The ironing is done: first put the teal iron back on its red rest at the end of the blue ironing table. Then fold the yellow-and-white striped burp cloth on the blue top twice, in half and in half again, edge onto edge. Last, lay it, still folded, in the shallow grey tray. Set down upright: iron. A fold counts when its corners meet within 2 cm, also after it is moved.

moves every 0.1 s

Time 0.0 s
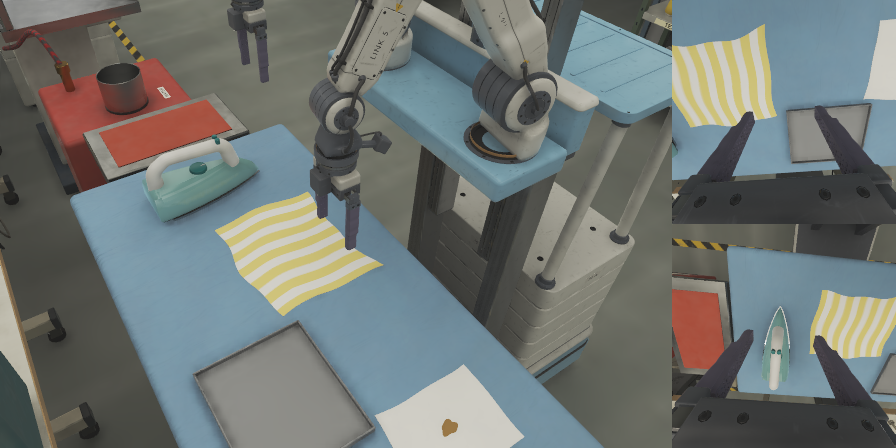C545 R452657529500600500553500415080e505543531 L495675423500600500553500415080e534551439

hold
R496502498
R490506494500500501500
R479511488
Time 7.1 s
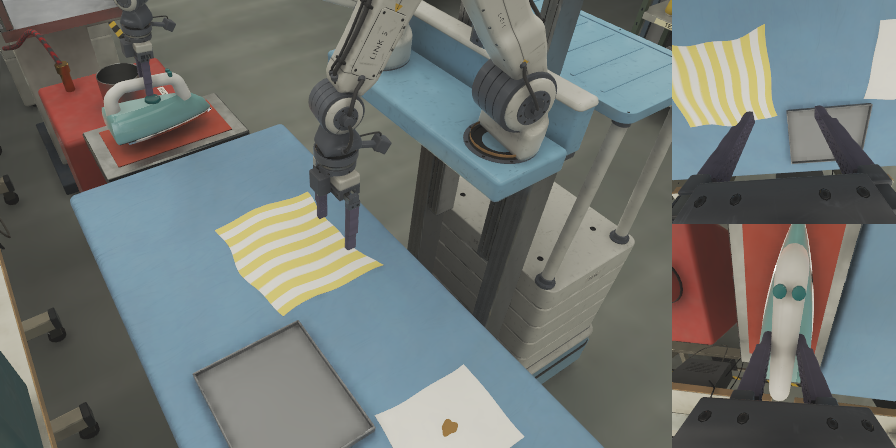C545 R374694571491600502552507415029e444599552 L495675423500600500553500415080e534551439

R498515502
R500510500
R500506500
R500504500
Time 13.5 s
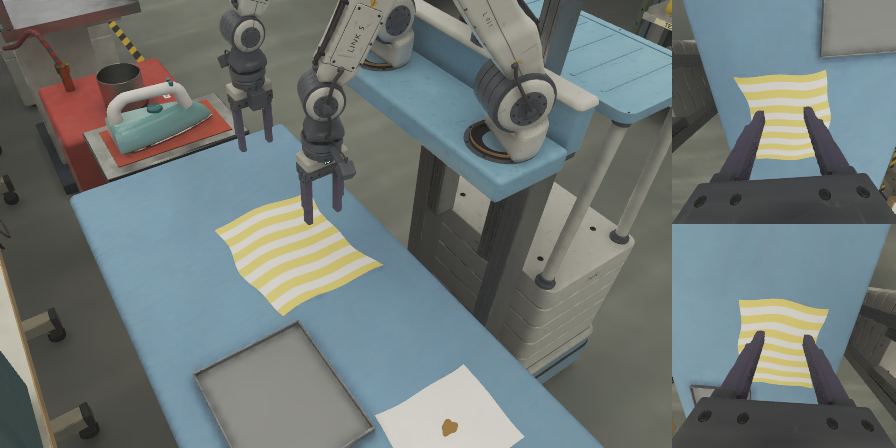C545 R454679491500600500584500555050e485552511 L489679437500600500417500445051e528553445

R500519500e500519500 L500520500e500520500
R500527500e498525499 L500527500e498525500
R500532500e496529497 L500531500e495529499
R500530500e497528498 L500530500e497528500
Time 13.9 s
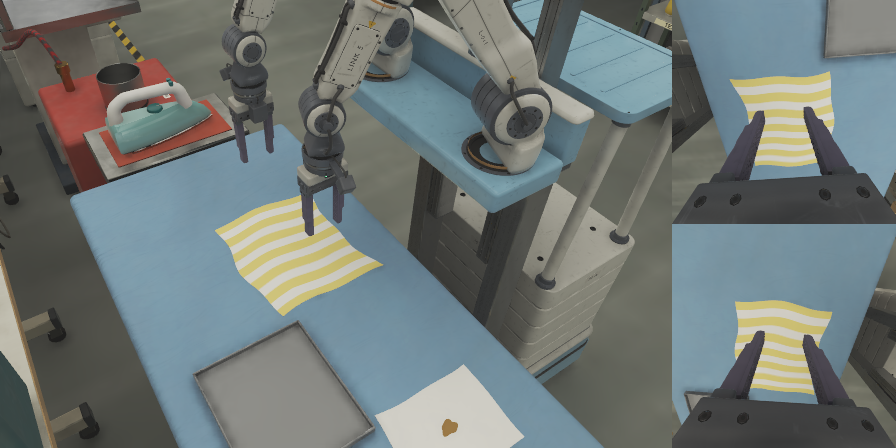C545 R453687491500600500584500555050e485560510 L490688437500600500417500445051e527561445

R500527500e499526499 L500527500e499527500
R500525500e501525500 L500525500e501525500
R500526500e500526500 L500526500e500526500
R500525500e501526500 L500525500e500526500
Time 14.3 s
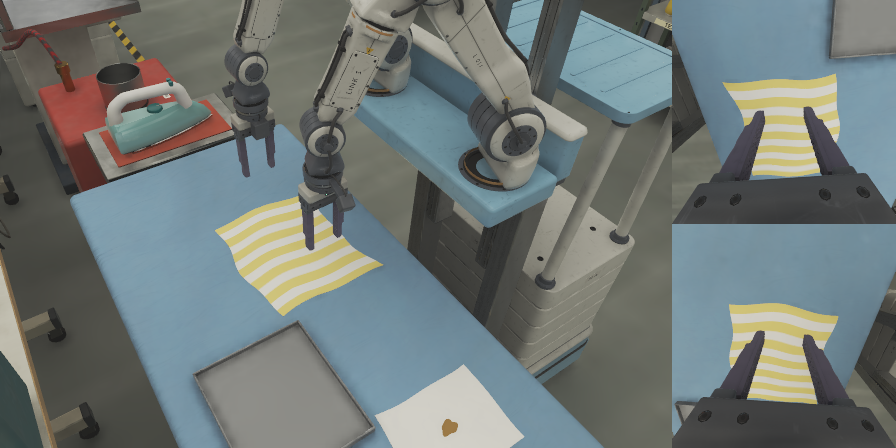C545 R453697491500600500584500555050e484569510 L490697437500600500417500445051e526570445

R500525500e501526500 L500525500e500526500
R500525500e501525500 L500525500e501525500
R500526500e500526500 L500525500e500526500
R500523500e502524501 L500523500e502524501
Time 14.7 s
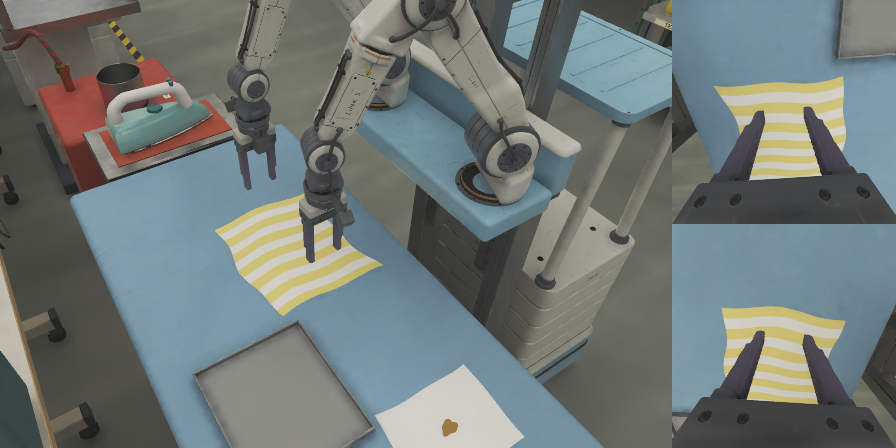C545 R453706491500600500584500555050e484578510 L490706437500600500417500445051e526579445

R501517500e505520503 L500517500e505520501
hold
hold
hold
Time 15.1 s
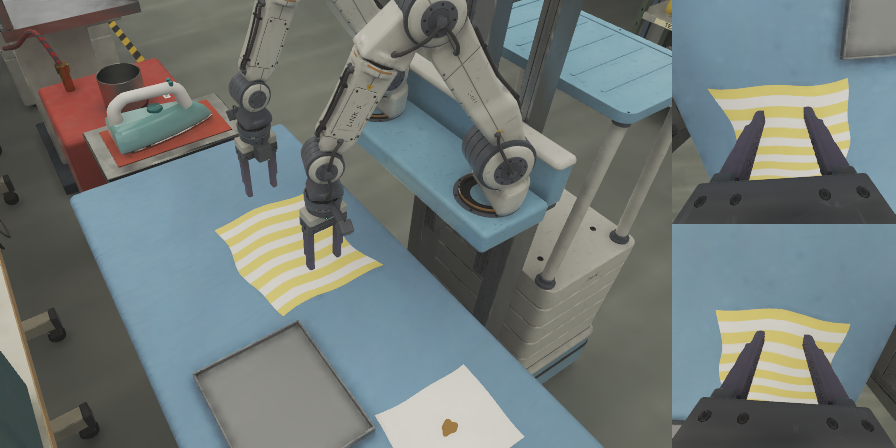C545 R454710491500600500584500555050e486583511 L489710437500600500417500445051e528584445

hold
hold
hold
R500510500500499500500 L501509500
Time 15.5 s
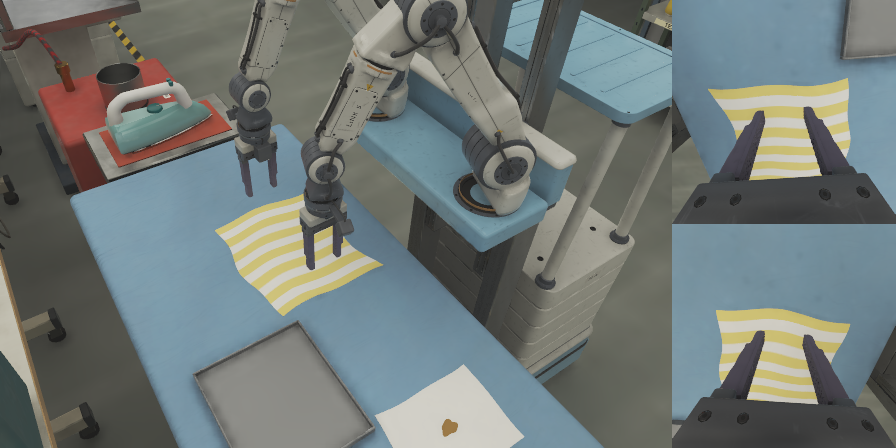C545 R454710491500600500584500555050e485583511 L489710437500600500417500445051e528584445

R501520500 L502519500
R501531501 L502530501500499499500
R501535500 L502535501
R501533500 L501533501
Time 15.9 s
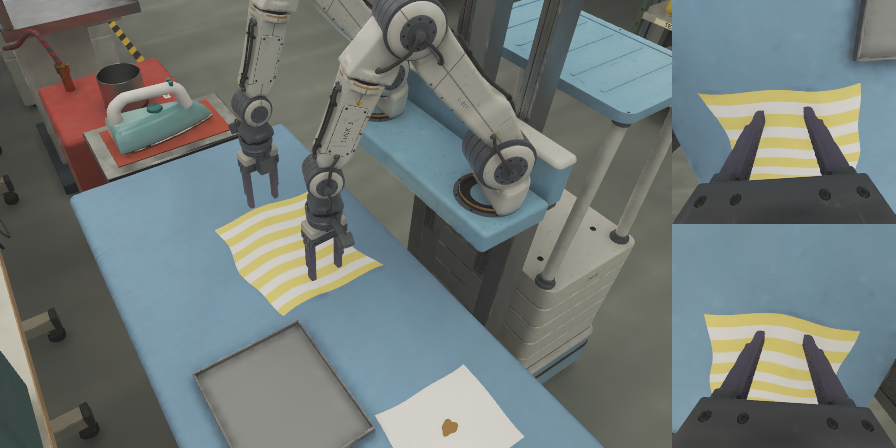C545 R454720491500600500583499556050e479588507 L490720438501600500417501444051e521589444

R501528500 L500528500
R501517500 L500517500
hold
hold
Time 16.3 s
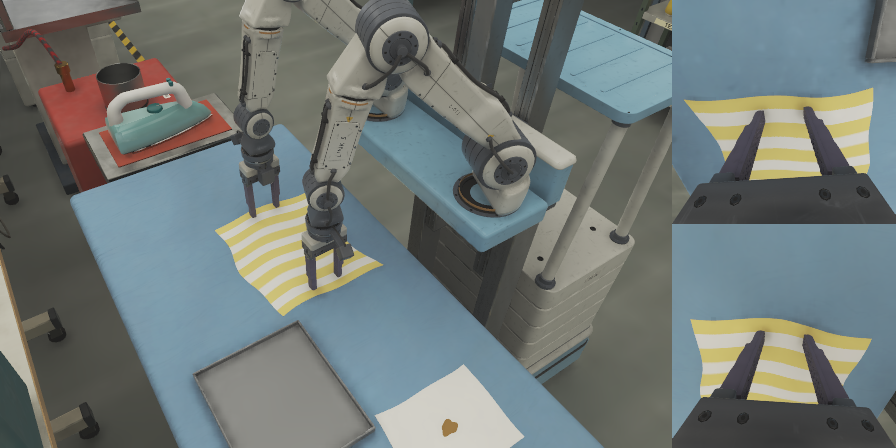C545 R454726491500600500583500556050e474593504 L490726438501600500417501444051e515594443

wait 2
R500501500500499501500 L500500500
L500501500500501501500
R500502501 L500502499
R499503501 L501503499
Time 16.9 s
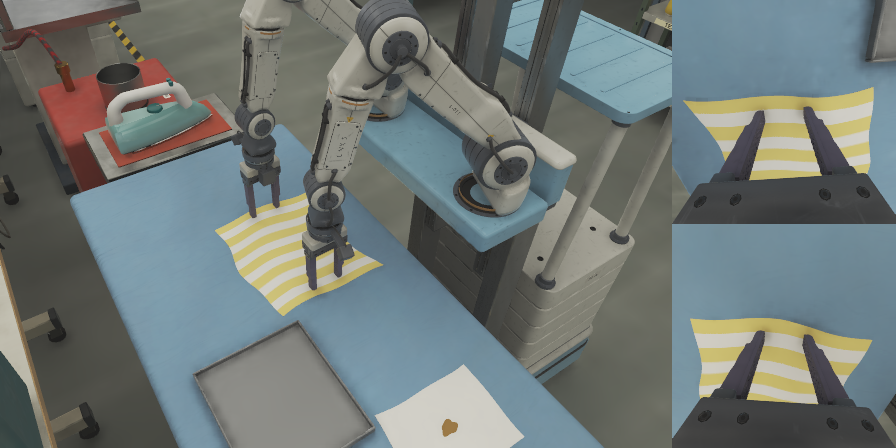C545 R454726491499600500583500556050e474593503 L490726438500600500417500445051e515594443

L500503499
R500503500 L500503500
R500503500 L500503500
R500503500500501500494 L500503500499500500493
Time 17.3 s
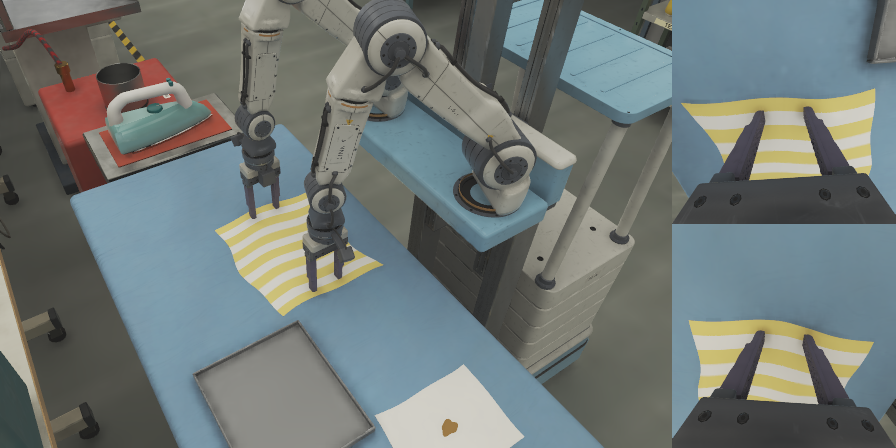C545 R454727492499600500583500556050e473594503 L490727437500600500417500445051e514595442

R500502500
R500501499499500500490 L500501500500500500490
R500502500499500500490 L500502500500500500490
R500502500500500500495 L500502500500499500494
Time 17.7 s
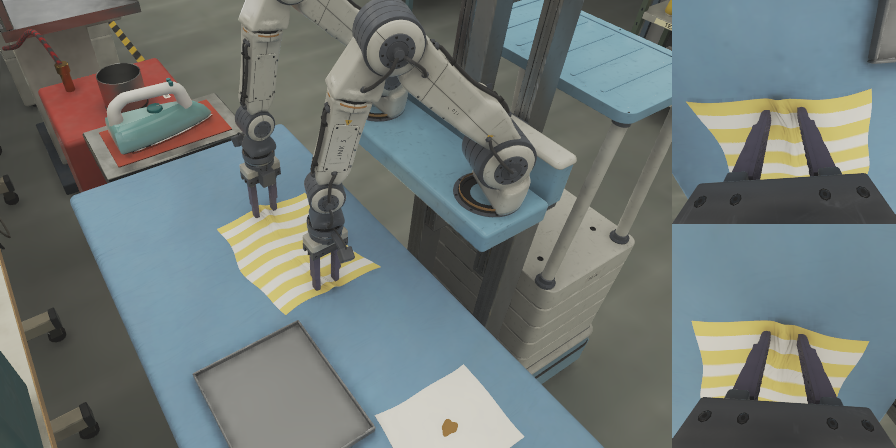C545 R454728492500600500583500556035e473594503 L490728437500600500417500445035e514595442

hold
R499502499500500500493 L499502500500500500493
hold
R499502500500500500493 L500503500500500500494
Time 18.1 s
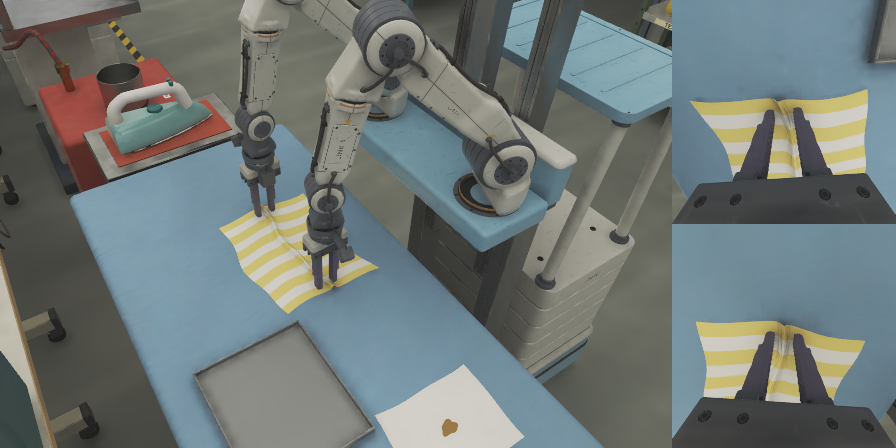C545 R454728492500600500583500556025e473594503 L490728437500600500417500445024e514595443

hold
R500502500500500500494 L500502500500500500493
hold
R500502500500500500493 L500502500500500500493
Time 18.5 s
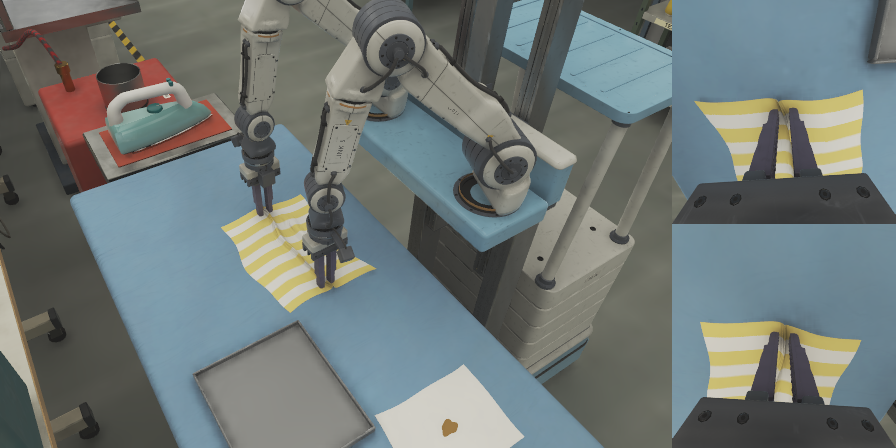C545 R454728492500600500583500556013e473594503 L490728437500600499417500444013e514595443

R500502500500500500493 L500502500500500500493
hold
hold
L501503500
hold
L500502500
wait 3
R500492501 L500492502
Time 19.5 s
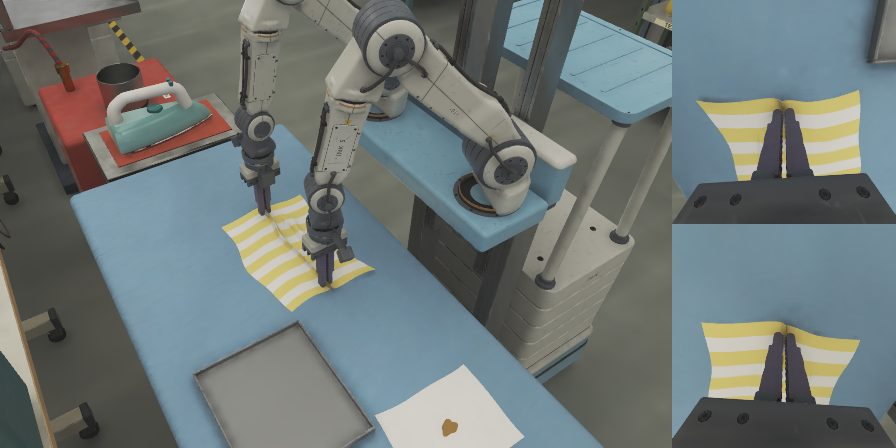C545 R454728492500600500583500556003e473594503 L490728437500600499417500444003e514595443

R499481503 L499481503
R498467505500500500495 L498468506500500500495
R497460507500499500500 L497460508501500500500
R492458512502498497500 L496458516503498497500
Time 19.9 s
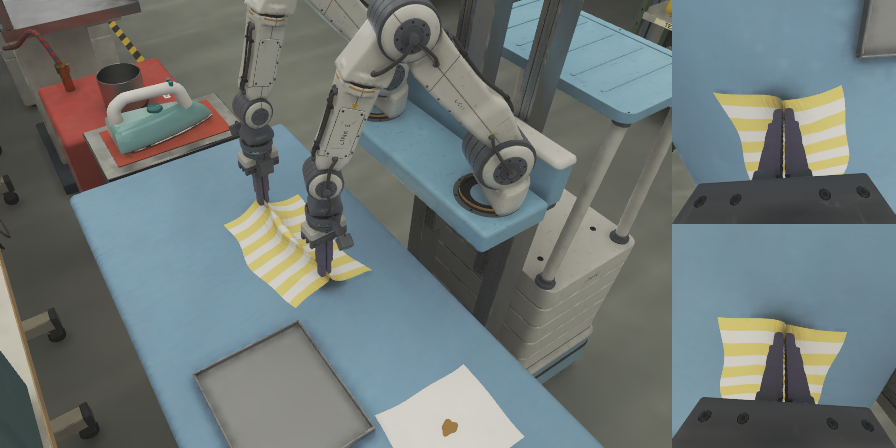C545 R453719493500600500583500556002e479588508 L489719439500600500417500444002e521589445

R487459518505496495500 L495458524505496495500
R481462525508493491500 L494463535507493491500
R477466531509491490500 L493467543509491489500
R475469535510490488500 L492469549511490488500
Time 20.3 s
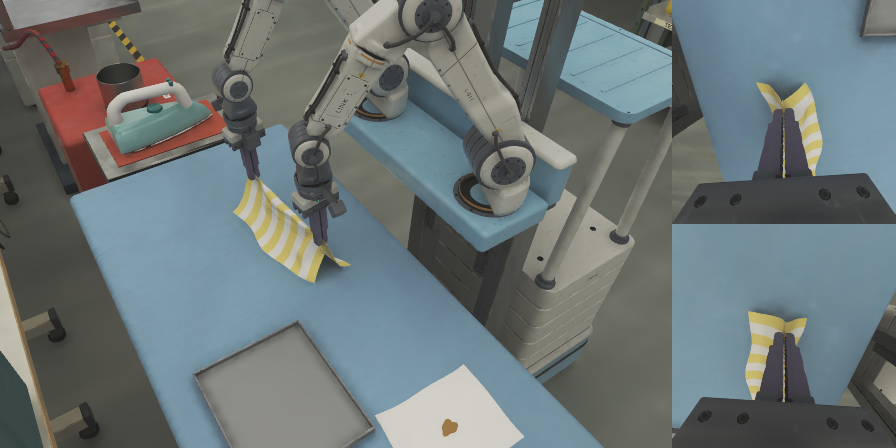C545 R448705500508599507578489561002e483583515 L488706449508599507421510439002e527584450

R473470535511490488500 L491470550512490487500
R471473531512490487500 L489473545512491487500
R469479523512491487500 L485479535512492487500
R468493505511494488500 L479493513511494489500
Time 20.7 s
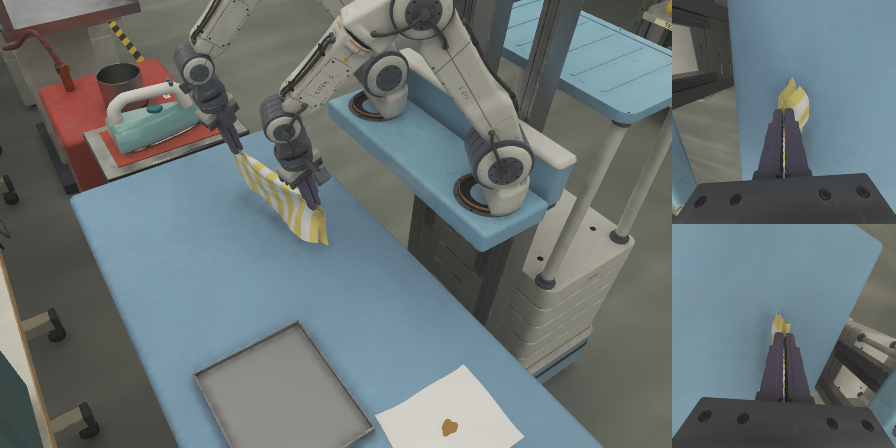C545 R438696511521595521568470567002e477587516 L484696465521595521432530433002e525586453

R469506486509497491500 L474506491509496491500
R469518472506499495500 L471518474
R470523468502500499500 L470523468
R470526468497500503500 L470526467497500503500
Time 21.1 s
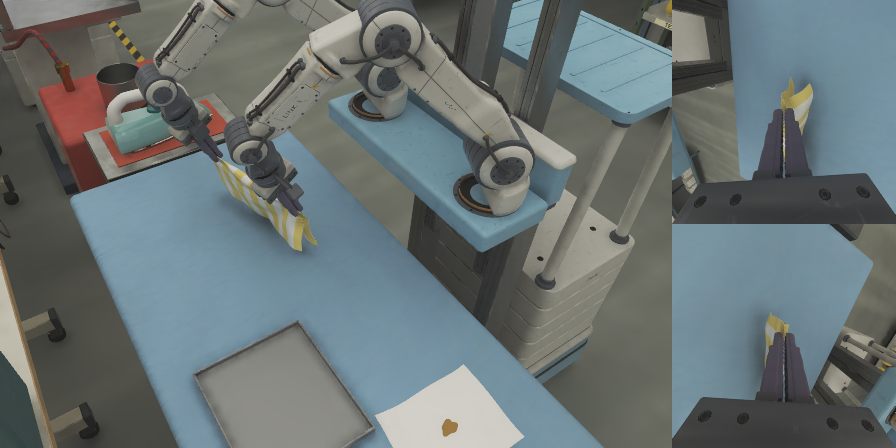C545 R427700505528591530563459566002e464599509 L474700460528591530437541434002e513595447

R471528469493500507500 L471529468493500507500
R472530470490500510500 L472530470490500510500
R474532472489500511500 L474532472488500511500
R476533475488500511500 L476532474488500511500
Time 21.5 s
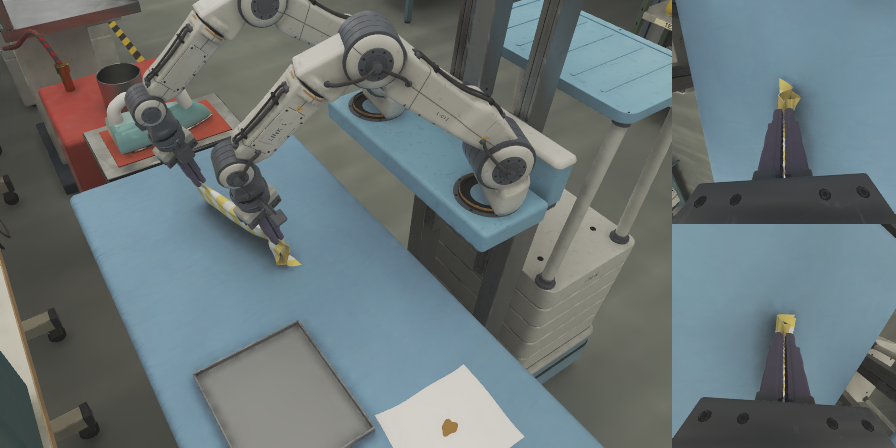C545 R417710495520596521566471569002e459606505 L464710449520596521434529431002e507601444

R478533477488500511500 L478533477488500511500
R480530479488500511500 L480530479488500511500
R481526480489500511500 L482527481488500511500
R484521484490500510500 L485521484490500510500
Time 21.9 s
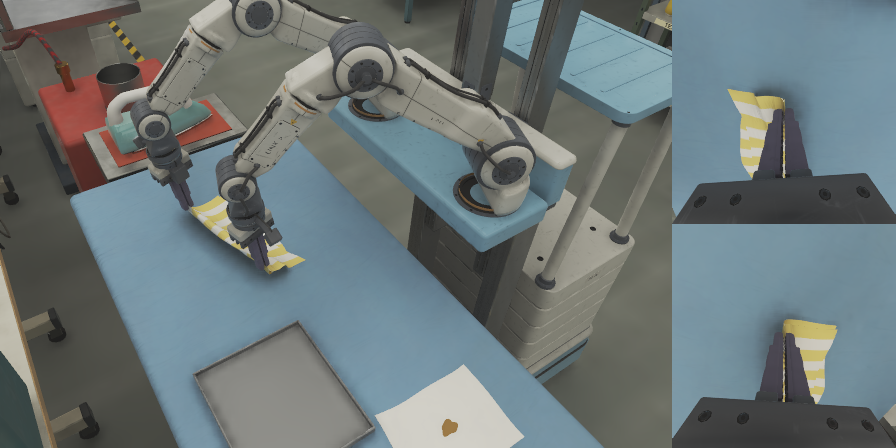C545 R410721487507599508569489572002e457610504 L457721442507599507431510428002e504605445

R488516487491500508500 L488516487492500508500
R493509493494500505500 L492509492495500505500
hold
hold
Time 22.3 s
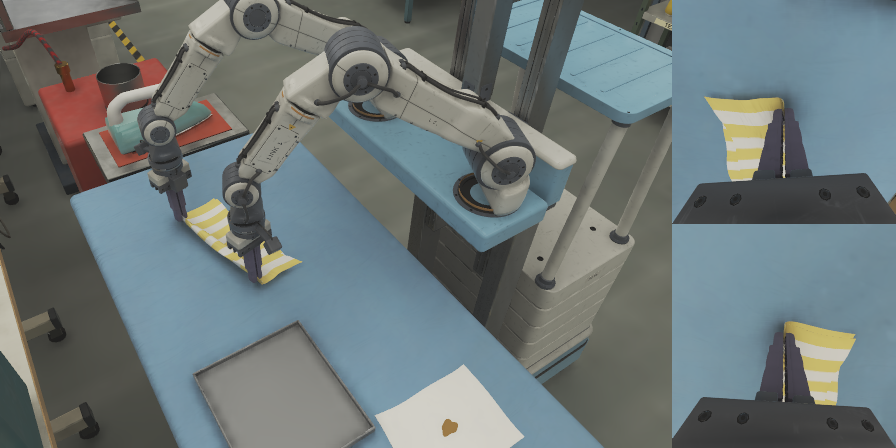C545 R407725484500600500569500572002e456611505 L454725438500600500431500428002e503607445

R500500500500500501500
hold
hold
hold
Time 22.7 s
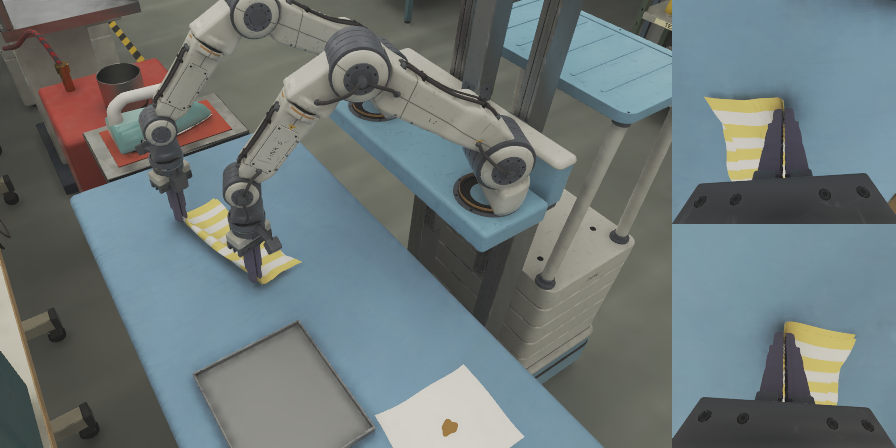C545 R407725484499600500569501572002e456610505 L454725438500600500431500428002e503607445

R499500499500500499511 L500500500500500500511
R499500499500500499518 L500500499500500500518
R498501498 L499500499
R498500498 L498500497
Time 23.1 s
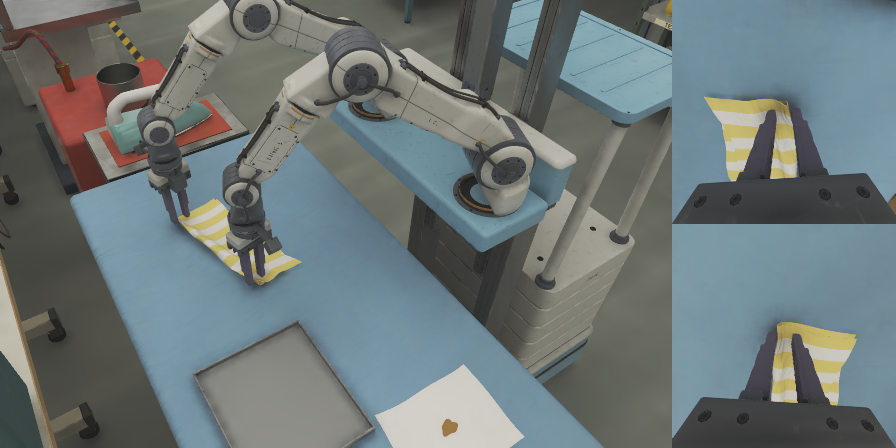C545 R406725483500600500569500572020e456611505 L454725438500600500431500428020e503607445

R494499493 L493499493
R489498487 L488498487
R484497482 L484496483
R483493482 L484493482
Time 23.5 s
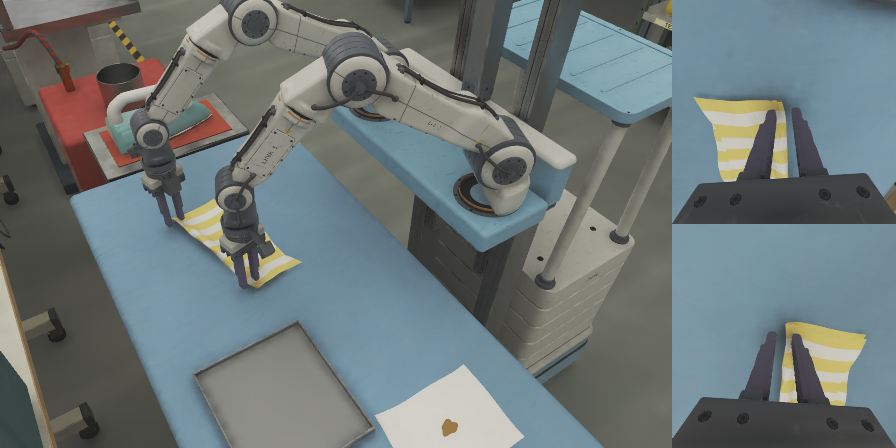C545 R403724480500600500569500572020e455614503 L450724435500600500431500428020e502609443

R491482491 L491482491
R502471502 L502471502
R517467515 L515467516
R529472524 L527472527
